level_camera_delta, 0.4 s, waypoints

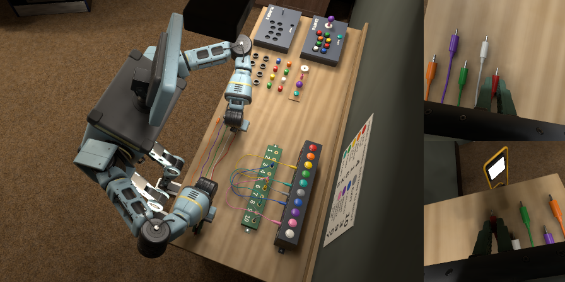R -71 1373 354, -21 80 -56, -93 1 36, 11. L 119 1375 850, 16 92 35, 92 -1 -39, 11. Base. Camera 1396, -1 87 49, 100 1 0

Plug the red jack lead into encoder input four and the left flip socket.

R541433549522518473489 L515434465500533500489 B500500500
